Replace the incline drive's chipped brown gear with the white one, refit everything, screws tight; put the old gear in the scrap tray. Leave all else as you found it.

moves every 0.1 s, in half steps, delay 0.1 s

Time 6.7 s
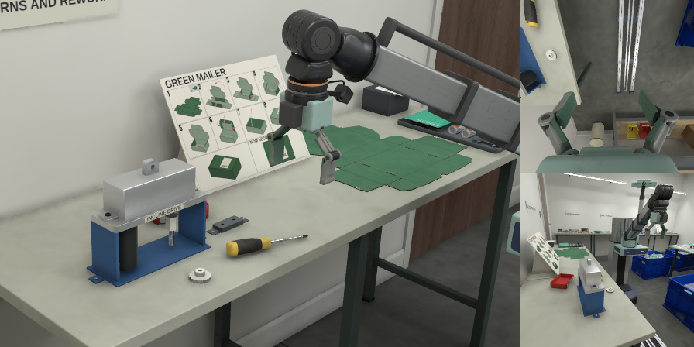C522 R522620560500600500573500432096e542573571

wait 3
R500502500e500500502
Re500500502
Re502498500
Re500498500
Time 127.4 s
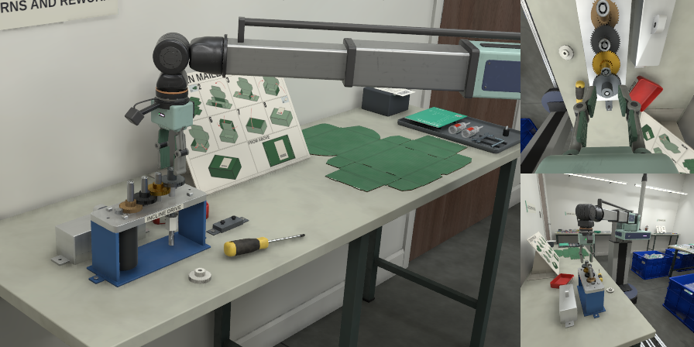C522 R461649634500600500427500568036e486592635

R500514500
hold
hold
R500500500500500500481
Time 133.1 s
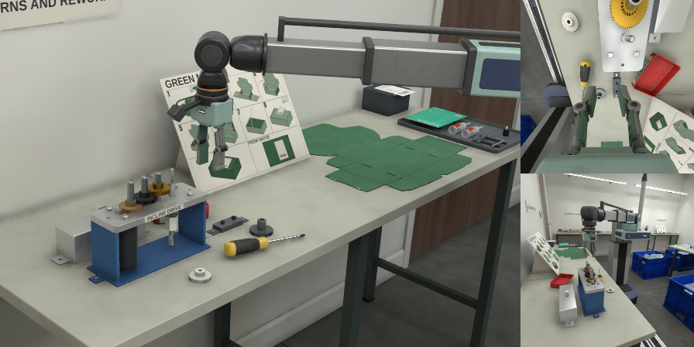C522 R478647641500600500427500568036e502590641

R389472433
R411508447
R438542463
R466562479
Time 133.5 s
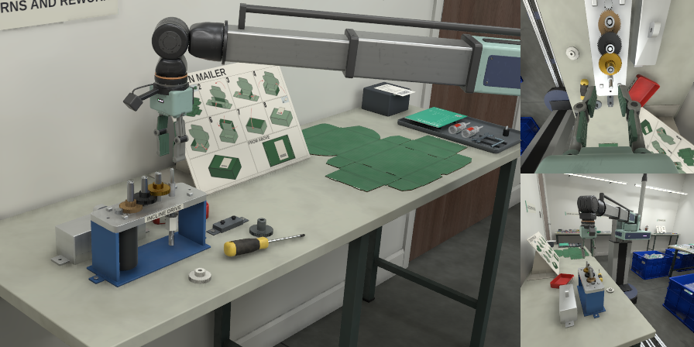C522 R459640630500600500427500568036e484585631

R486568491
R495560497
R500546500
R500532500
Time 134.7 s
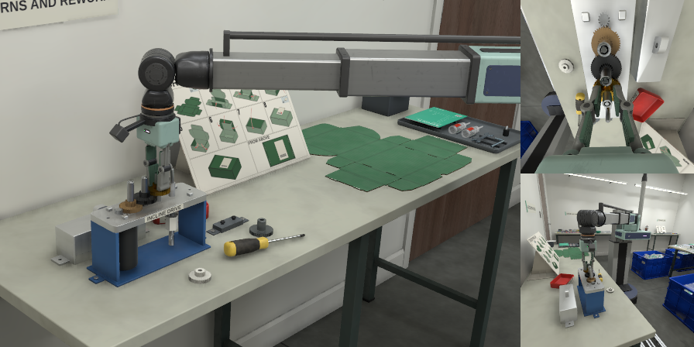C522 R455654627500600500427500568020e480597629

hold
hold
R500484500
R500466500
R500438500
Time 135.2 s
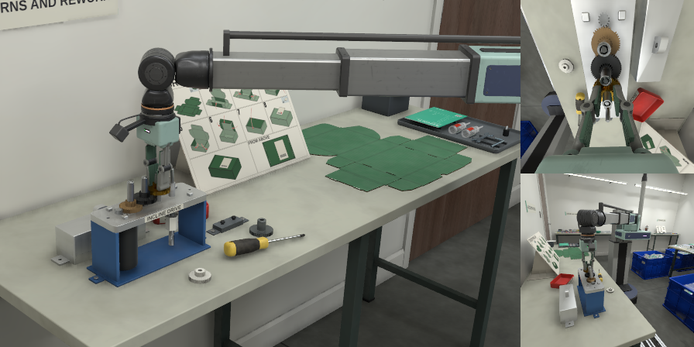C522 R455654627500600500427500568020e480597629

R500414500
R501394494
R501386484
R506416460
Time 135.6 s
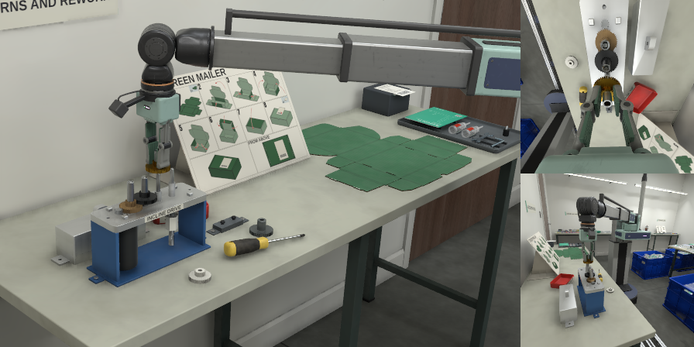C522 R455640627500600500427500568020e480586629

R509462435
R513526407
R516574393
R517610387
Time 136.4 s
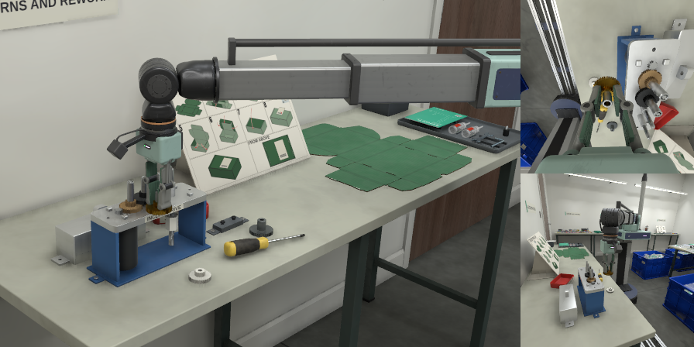C522 R459655599500600500427500568020e483595605

R506634458
R505620476
R502606490
R501588496
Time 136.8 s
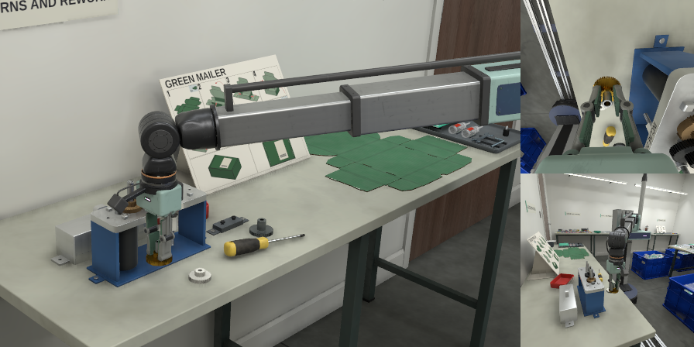C522 R460677593500600500427500568020e484615598

R500572498
R500554500
R500538500
R500522500
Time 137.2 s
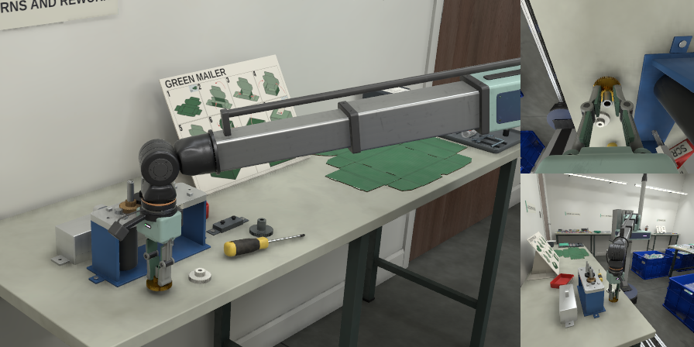C522 R460689592500600500427500568020e484627597

hold
hold
hold
R500500500500500500513
hold
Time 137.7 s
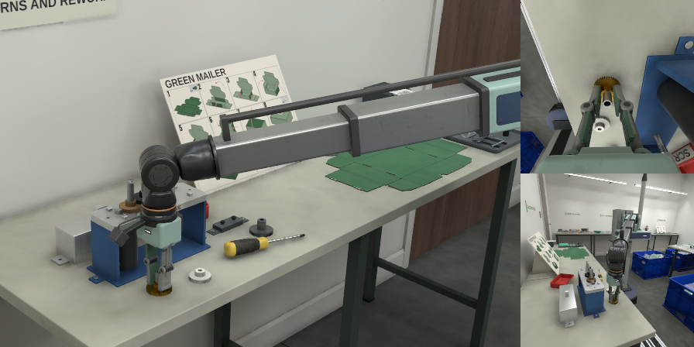C522 R460691592500600500427500568020e484629597

hold
hold
R500494500
R500480500
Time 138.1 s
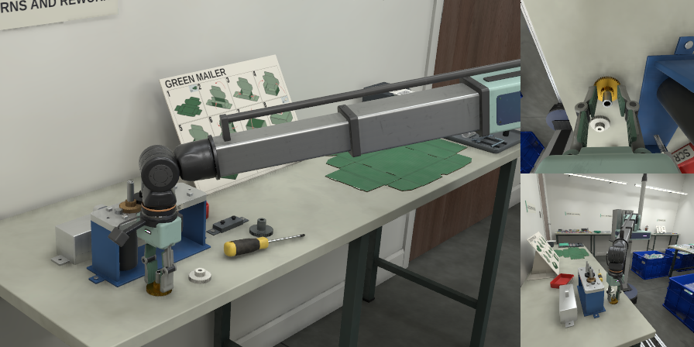C522 R460691592500600500427500568033e484629597

R500456500
R502430500
R502402500500500500503
R500376500
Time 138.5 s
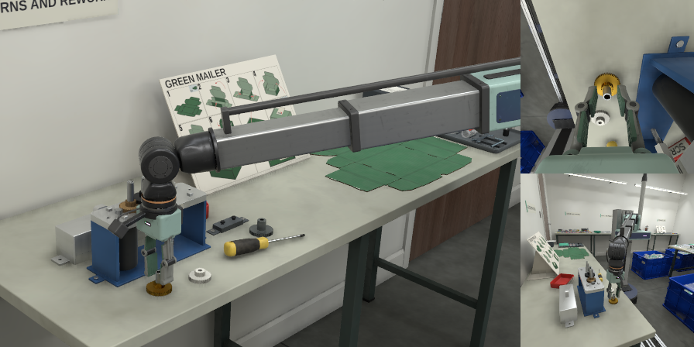C522 R460685592500600500427500568033e484624597

R496354507
R492342519
R485344542
R476354569
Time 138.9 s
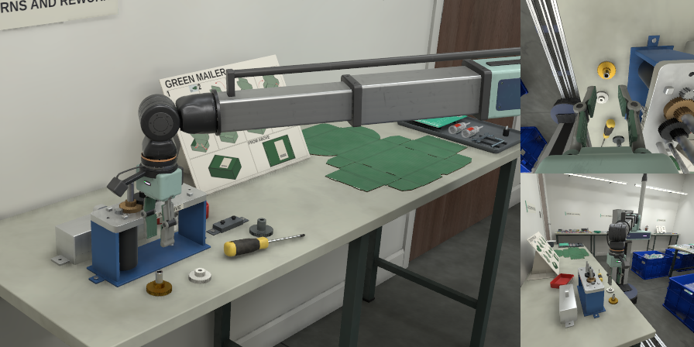C522 R459663593500600500427500568036e484605598

R464376595
R456402614
R456442616
R461490602
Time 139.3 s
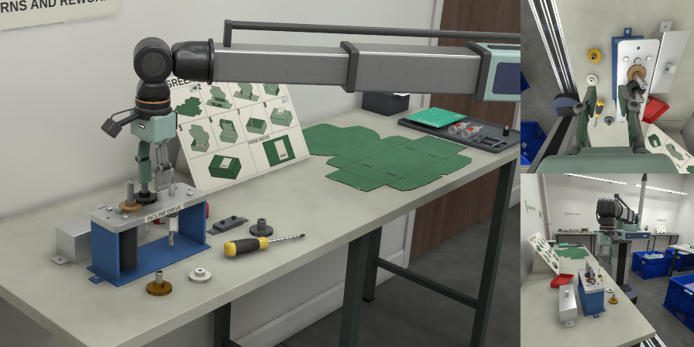C522 R455642606500600500427500568036e479586610

R470534576
R483566545
R492578521
R498576508
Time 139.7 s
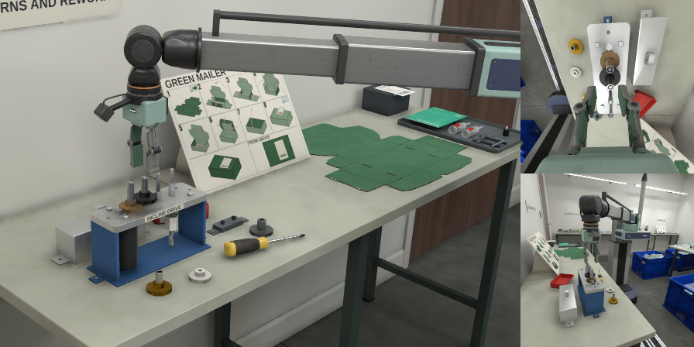C522 R449643620500600500427500568036e474587622

R499562504
R500546502
R500530500
R500518500
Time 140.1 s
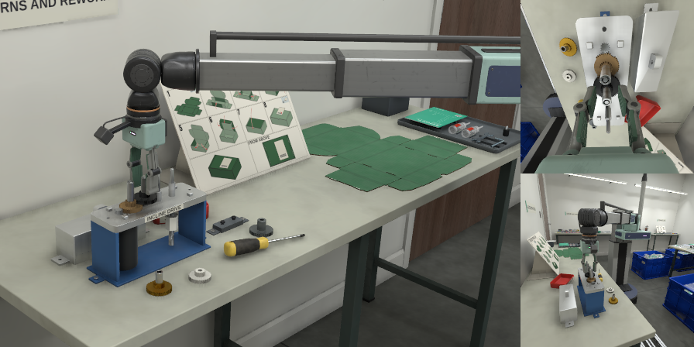C522 R449654621500600500427500568036e474597623

R500508500500500500481
R500504500
hold
hold
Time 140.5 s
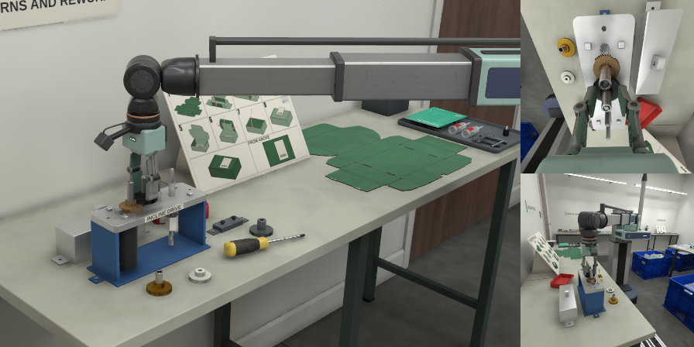C522 R449657621500600500427500568031e474599623

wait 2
R500500500500500500497
R500500500500500500497
R500500500500500500497
R500500500500500500497
R500500500500500500497
R500500500500500500497
R500498500500500500497
R500486500500500500497
R500470500500500500497
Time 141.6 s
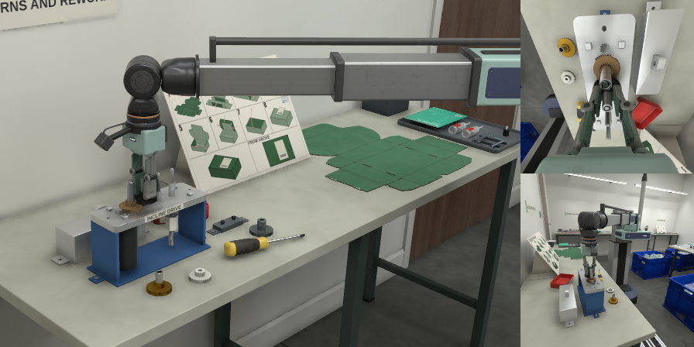C522 R449657621500600500427500568019e474599623

R500444500500500500497
R500420500500500500497
R500392498500500500497
R500380492500500500497
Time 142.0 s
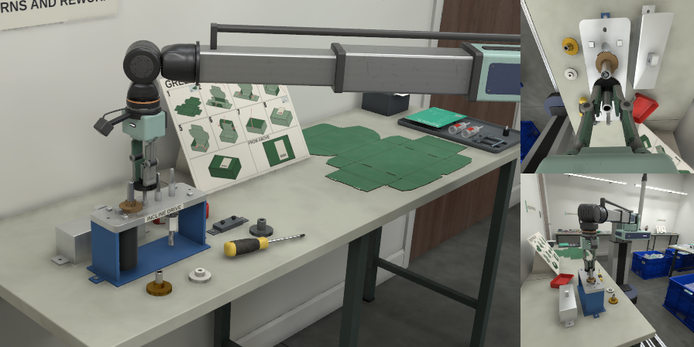C522 R449647621500600500427500568019e474593623

R498390471500500500497
R495424446
R489478412
R486528387
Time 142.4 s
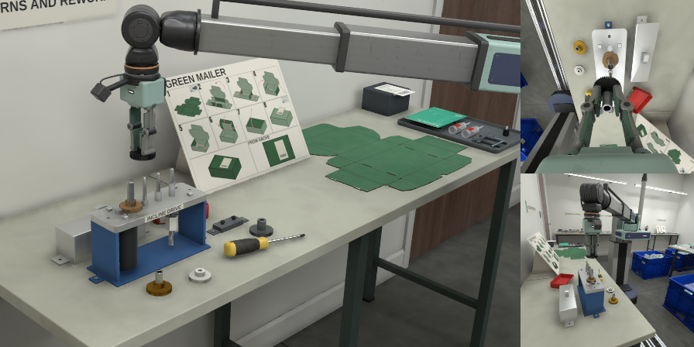C522 R449631616500600500427500568019e473577620

R485570374
R485596372
R488612379
R490622390
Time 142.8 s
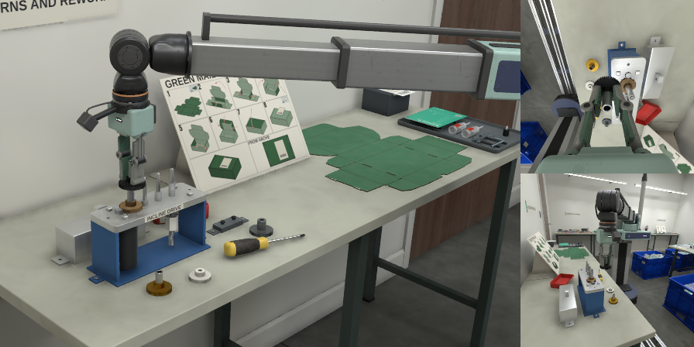C522 R446642596501600500427500568019e471584603

R491632406
R492638427
R495636452
R497628473
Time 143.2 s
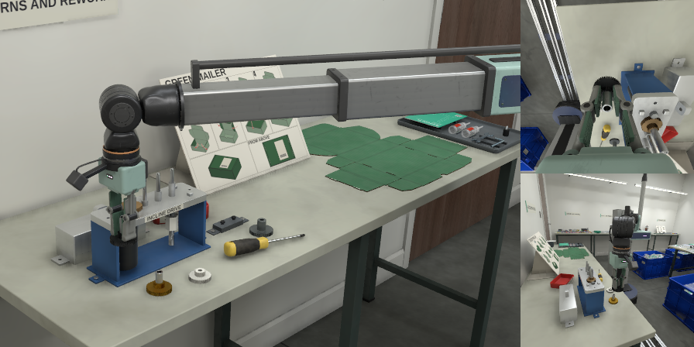C522 R445663582501600500427500568019e469602588

R500614490
R501600496
R500584498
R500568500500500502497
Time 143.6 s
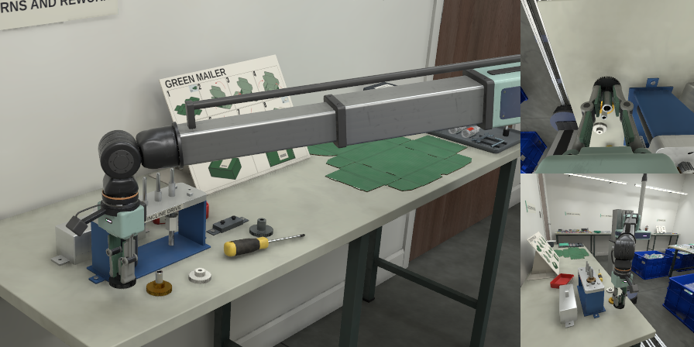C522 R445682579500600500427500568019e468620585

R500552500
R500536500
R500520500500500500497
R500510500
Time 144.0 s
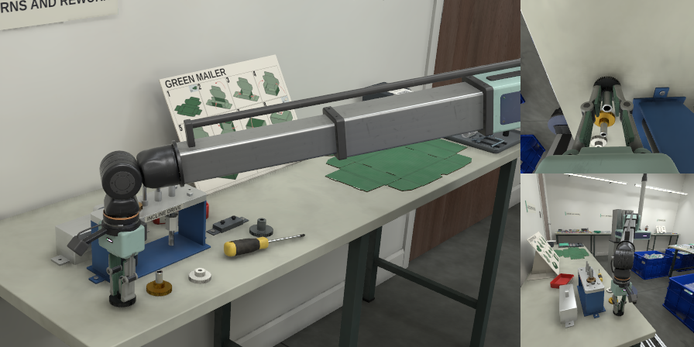C522 R444690579500600500427500568019e468629585

hold
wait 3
R500502500500500500514
hold
hold
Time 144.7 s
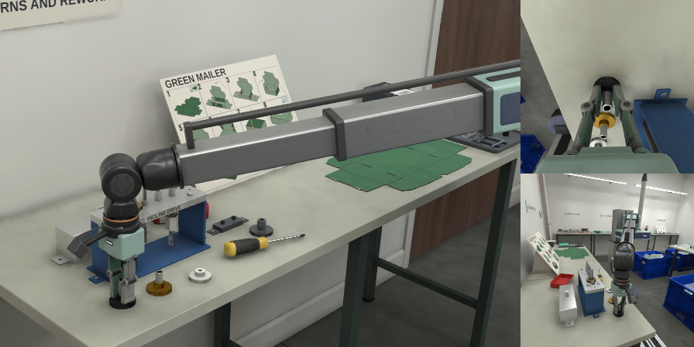C522 R444691579500600500427500568019e468630585

hold
hold
hold
R500490500
R500476500
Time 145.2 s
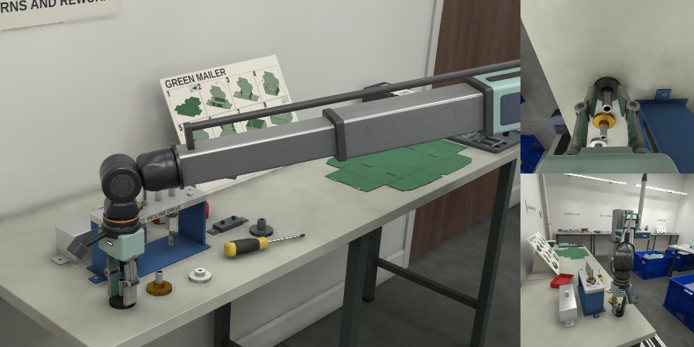C522 R444691579500600500427500568034e468630585

R500450500
R500424500
R501392504500500500496
R500364510
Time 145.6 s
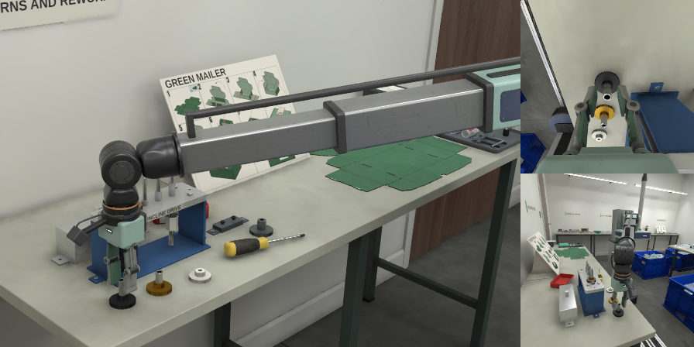C522 R444683579500600500427500568034e468624585

R500348531
R497342556
R497352585
R496366609
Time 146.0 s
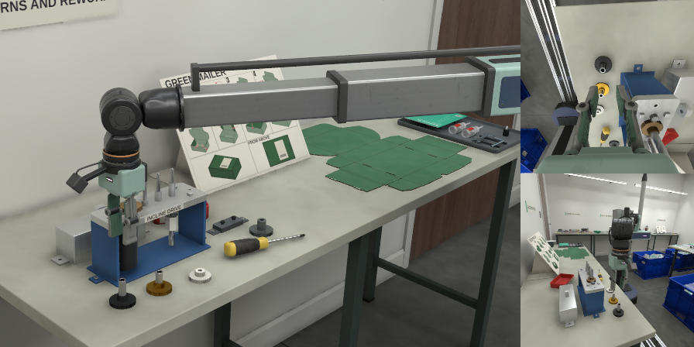C522 R444659585500600500427500568030e469604589

R495390624
R496416630
R494456617
R497502593
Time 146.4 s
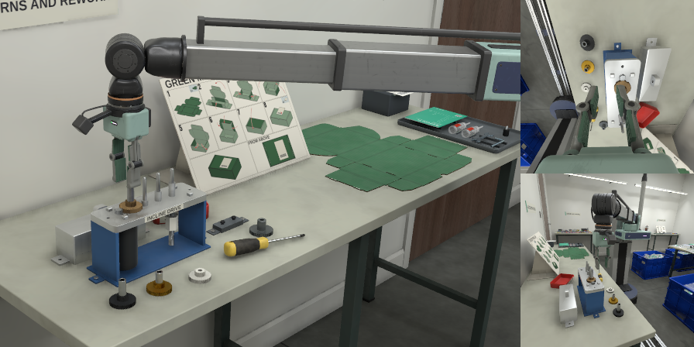C522 R444641604500600500427500568029e468586606

R497538563
R499560535
R499560516
R499550506
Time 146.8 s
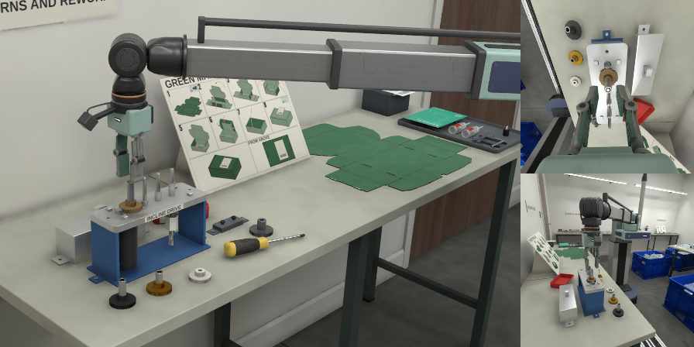C522 R443646614500600500427500568030e468589617

R500532500
R500520500
R500510500500500500480
R500504500
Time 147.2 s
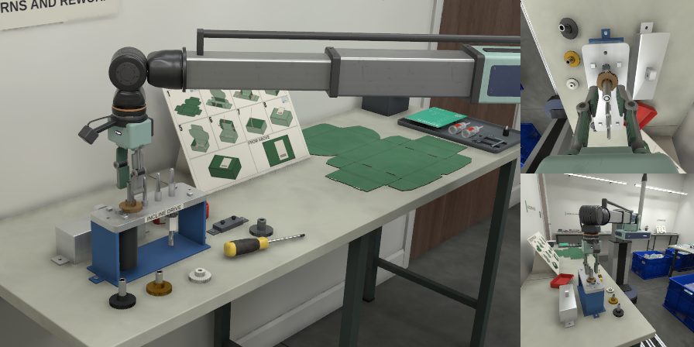C522 R443652615500600500427500568030e468595617

hold
hold
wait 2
R500500500500500500496
R500500500500500500504
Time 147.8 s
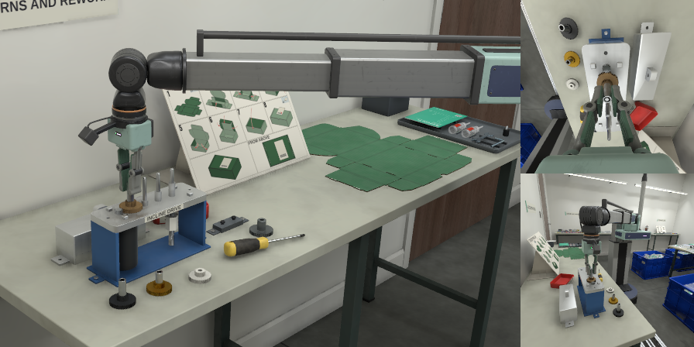C522 R443652615500600500427500568013e468595617

hold
hold
R500486500
R500468500
R500442500
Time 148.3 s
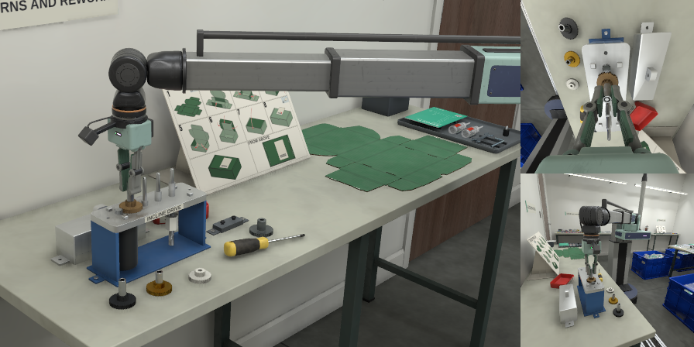C522 R443652615500600500427500568013e468595617

R500420500
R502398498
R509388498
R528416493
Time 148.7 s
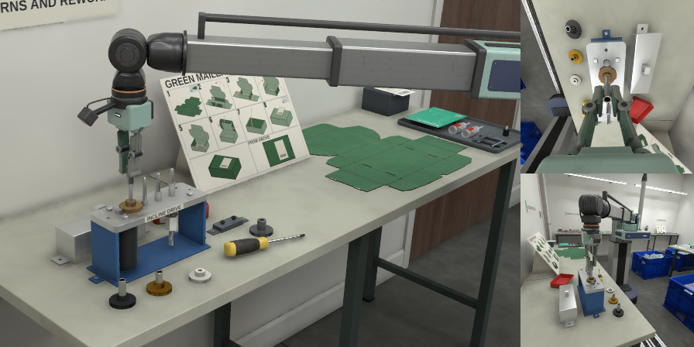C522 R443640615500600500427500568013e468585617

R548460487
R569524481
R582576478
R590614478
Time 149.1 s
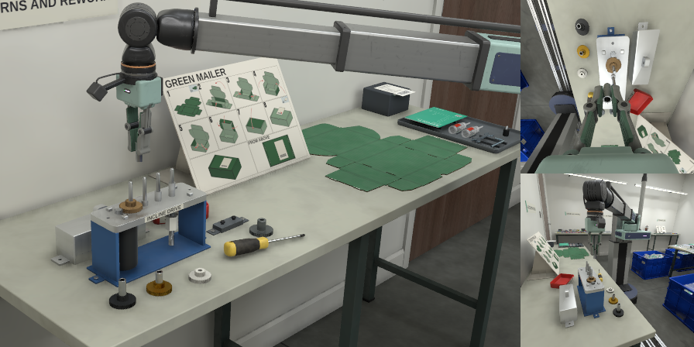C522 R449631613500600500427500568013e474577616

R591632476
R591640476
R591640476
R584630478
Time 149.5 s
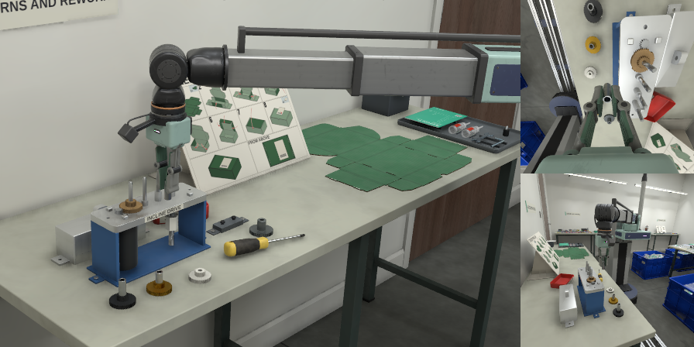C522 R464651609500600500427500568013e488594613

R573614480
R556586485
R541562488
R524536495
